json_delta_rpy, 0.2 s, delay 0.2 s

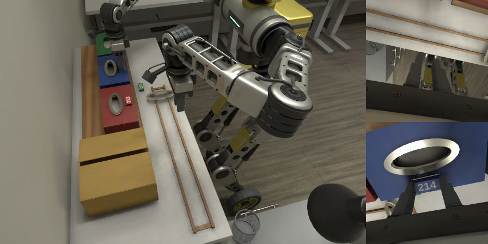R 499 -181 97, 1 0 -100, -2 -100 0, 43. L 361 200 182, 0 0 -100, -1 -100 0, 19. Base. Camera 505 737 711, -19 -65 -74, -96 28 0

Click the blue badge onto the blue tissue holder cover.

{"right": {"position": {"x": 0.5, "y": -0.1, "z": -1.4}, "rotation": {"roll": 0.1, "pitch": 0.0, "yaw": -0.1}, "grip": 0.52}}
